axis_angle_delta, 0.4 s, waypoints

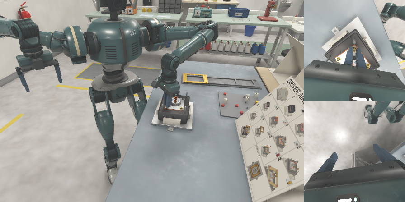R 250 -379 235, 0 0 -100, -18 98 0, 110. L 413 101 89, 0 -1 -100, -100 -3 0, 10. Base. Camera 1041 -309 604, -74 38 -56, 46 89 1

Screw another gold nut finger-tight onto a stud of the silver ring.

right position: 0.0 0.0 0.0
left rotation: 0.01 -0.01 -1.00 55.1; gripper: 0.0
base: 0.0 0.0 0.0
